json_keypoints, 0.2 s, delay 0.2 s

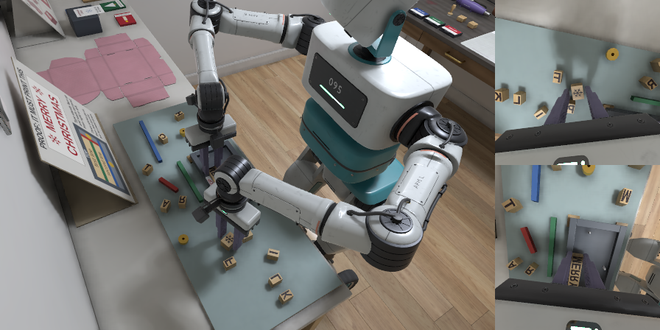R 430 -108 844, 0 0 -100, -100 -5 0, 27. L 482 121 836, 0 -1 -100, 38 -92 1, 40. Base. Camera 692 503 1626, -35 -56 -75, -88 47 7
{"right": {"points": [430.0, -108.2, 963.8, 453.6, -107.0, 843.8, 406.4, -109.6, 843.8]}, "left": {"points": [482.4, 121.3, 955.8, 493.7, 92.7, 835.9, 470.7, 148.4, 835.6]}, "base": [0.0, 0.0, 0.000]}

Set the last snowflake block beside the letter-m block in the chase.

{"right": {"points": [430.1, -108.4, 963.8, 461.2, -106.8, 843.8, 399.1, -110.3, 843.8]}, "left": {"points": [482.6, 121.1, 955.9, 490.5, 100.6, 836.0, 474.1, 140.6, 835.9]}}
